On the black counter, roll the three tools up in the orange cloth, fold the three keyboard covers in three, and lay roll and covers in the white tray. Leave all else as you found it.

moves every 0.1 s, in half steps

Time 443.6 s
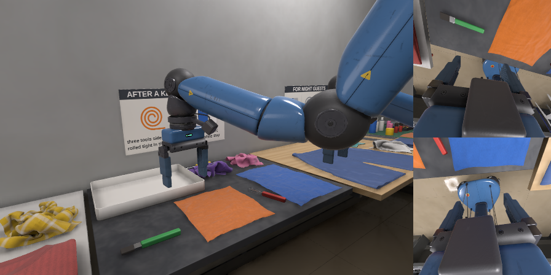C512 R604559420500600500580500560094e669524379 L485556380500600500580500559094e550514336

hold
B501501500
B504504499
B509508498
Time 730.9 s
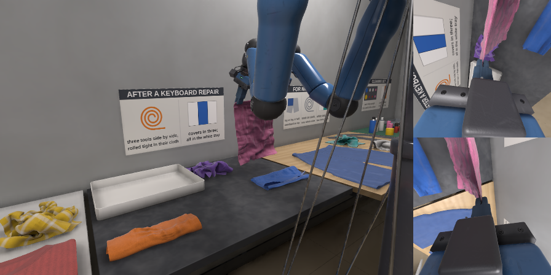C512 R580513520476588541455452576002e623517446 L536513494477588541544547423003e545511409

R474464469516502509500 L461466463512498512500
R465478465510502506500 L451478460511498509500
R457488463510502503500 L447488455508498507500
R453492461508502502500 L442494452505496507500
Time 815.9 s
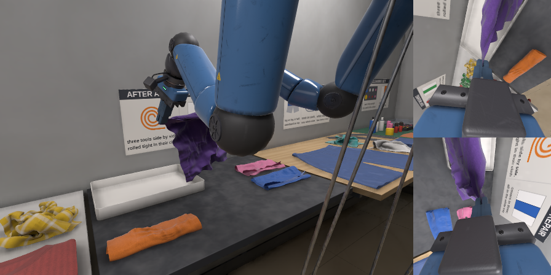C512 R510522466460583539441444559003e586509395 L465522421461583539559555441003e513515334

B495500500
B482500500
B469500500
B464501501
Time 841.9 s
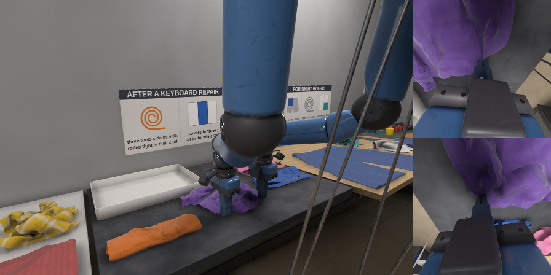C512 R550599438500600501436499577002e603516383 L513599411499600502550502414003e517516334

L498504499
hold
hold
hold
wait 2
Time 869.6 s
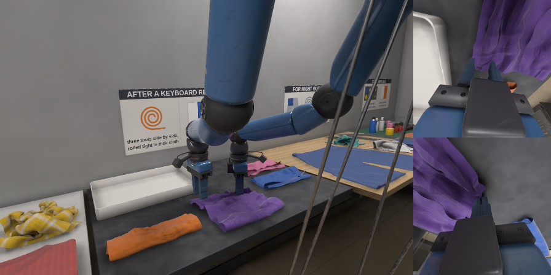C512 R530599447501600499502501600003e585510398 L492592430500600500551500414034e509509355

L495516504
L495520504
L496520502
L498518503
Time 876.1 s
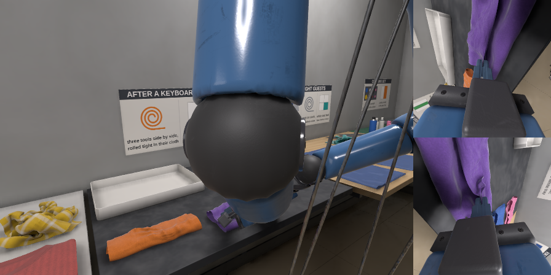C512 R544592423462566566461425553003e634514371 L511592397462565566533576444003e506512295

R503504495503500499500
hold
hold
hold
hold
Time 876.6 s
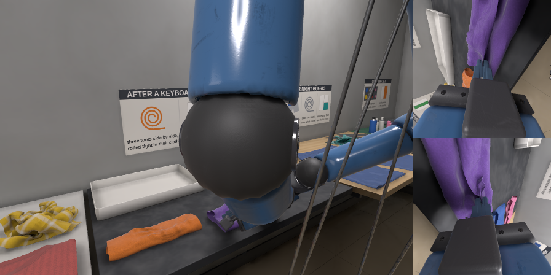C512 R544593422462564567460424551003e634514371 L512593396462564566532577445003e506512295

R499498502500500500525 L500498500500500500526
hold
R499498502498500499500 L497498501498500499500
R498496503 L498496503
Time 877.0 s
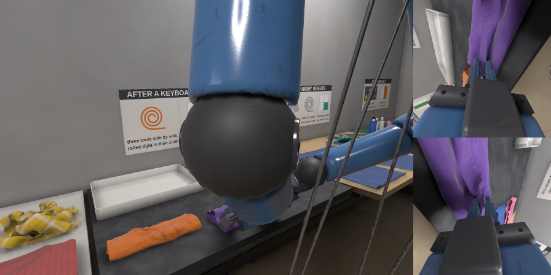C512 R544592422463565566460424552023e634514371 L512593396462565566533576444022e506512295

R497494505498500499500 L498494503498500499500
R497496505498500499500 L498494503498500499500
R498496503498500499500 L498496503498500499500
R499494502497500498500 L499496502498500499500
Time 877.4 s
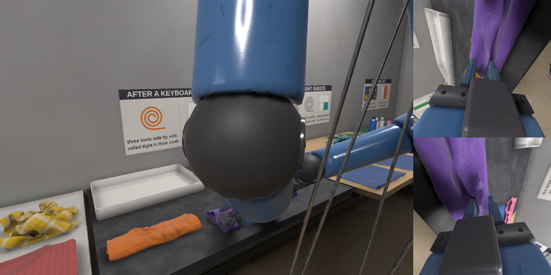C512 R543591423463566565460425553028e634514371 L511592396462566565533575443029e507512295

R501492498495500497500 L503492499497500498500
R505492491495500497500 L504490493493500496500
R509490484493500496500 L508490486491500495500
R514488480490500494500 L511488481490500494500
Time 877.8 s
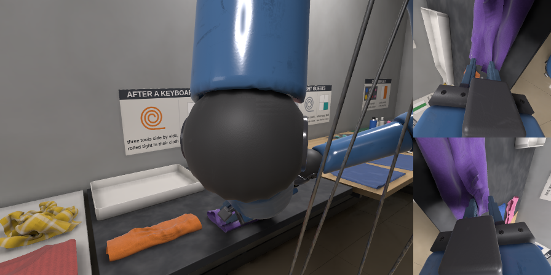C512 R544589421465570562458429556028e635513370 L512590395464570562535572440029e506512293

R514486480486500492500 L510488483486500492500
R509488484484502491500 L508488486484500491500
R508488491479504488500 L504486493481500489500
R505486496475504488500 L498486499476500486500
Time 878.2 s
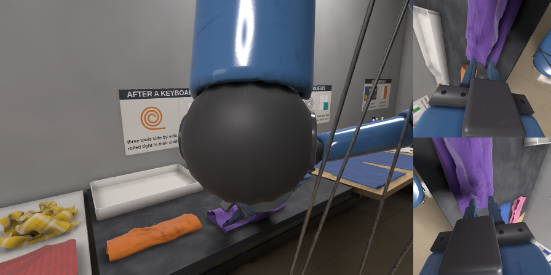C512 R547587418471580553454440565028e637513369 L514587392470579553540561432029e507511291

R504486498475504488500 L499486502474500485500
R504486498473504487500 L501484503474500485500
R504484498473504487500 L499484502474500485500
R505484499473504487500 L499484502474500485500
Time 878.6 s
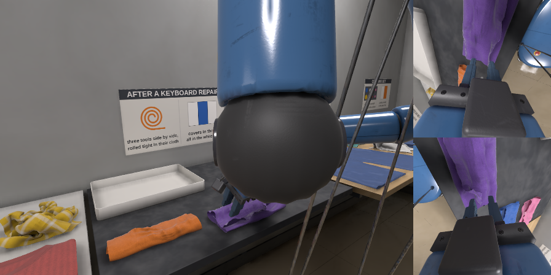C512 R548583417481591536451459577028e632514367 L514584392480591536546541421029e513513294

R504486498473504487500 L500484500473500487500
R505484496473504487500 L500484500475500488500
R504482498475502488500 L499484502476500486500
R504484498477502489500 L499484502476500486500
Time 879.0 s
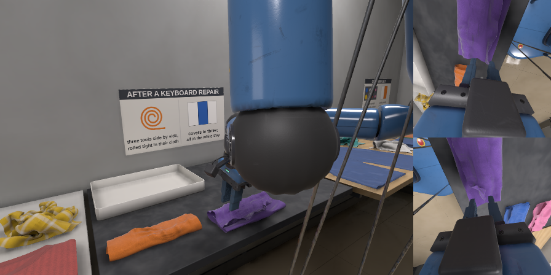C512 R549580416491598517450481584028e624515368 L514580392490598517549520415029e517515303

R504490498483504490500 L500488500483500490500
R503494499488502493500 L500492500490500494500
R501496498 L500496500495500497500
hold
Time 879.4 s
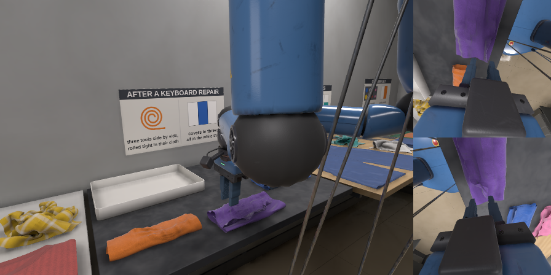C512 R549578416496600507450492586028e620516370 L514578393496600508550509414029e518516308

hold
hold
hold
hold
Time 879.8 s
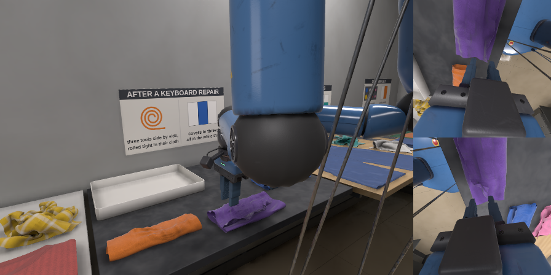C512 R549578416496600507450491586028e620516370 L514578392496600508550509414029e518516308

hold
L498502499
hold
L500500500
hold
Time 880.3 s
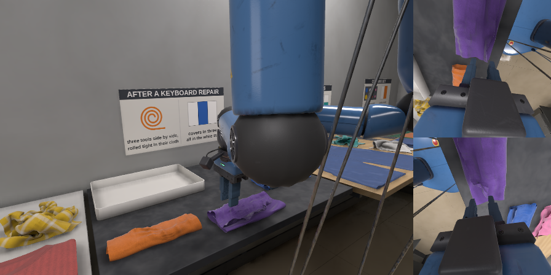C512 R549578416496600507450491586028e620516370 L514578392496600508550509414029e518516308

hold
R496504502498494499494
R492510507499488497500
R487514511498482496500
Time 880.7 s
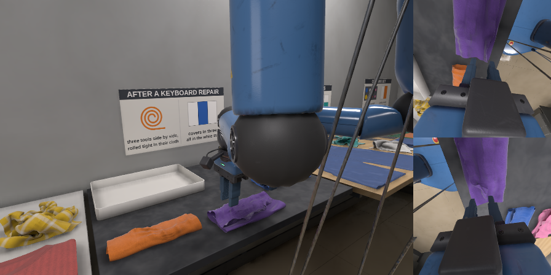C512 R548580417497600507445493583028e618516370 L514578393496600508550509414029e518516308

R484518512497476498500
R481520512497472498494
R481520512496472495500
R483518513496472495494
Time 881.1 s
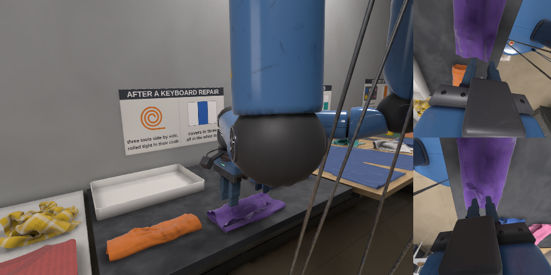C512 R544584420499600503429497570013e612517374 L514578393496600508550509414029e518516308

R483518513498472496500
R483520513498474496496
R484520512497474498500
R488522509497480498497
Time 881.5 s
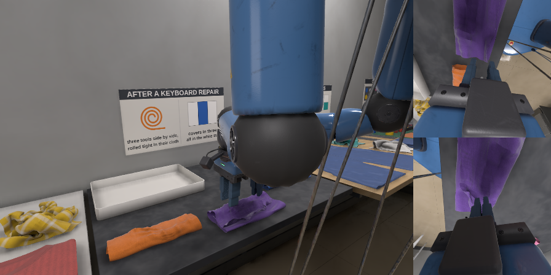C512 R541589422501600500416501554000e606517378 L514578393496600508550509414029e518516308

R495524504498486499500
R500526500
R503526499500498500500
R503522499
